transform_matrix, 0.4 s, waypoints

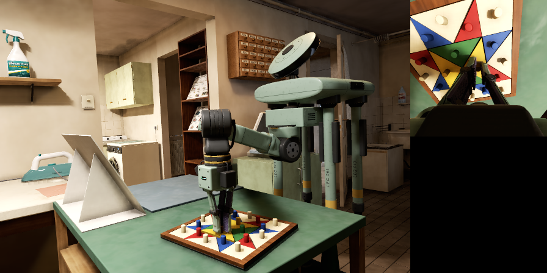R 794 256 37, 0 0 -100, 100 1 0, 9. Base. Camera 1194 773 294, -58 -81 -6, -81 58 -5
matrix: -0.005 1.000 0.001 0.794 1.000 0.005 -0.003 0.256 -0.003 0.001 -1.000 0.037; gripper: 0.009
base: 0.000 0.000 0.000

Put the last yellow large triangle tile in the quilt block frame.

matrix: -0.005 1.000 0.001 0.794 1.000 0.005 -0.002 0.256 -0.003 0.001 -1.000 0.034; gripper: 0.000
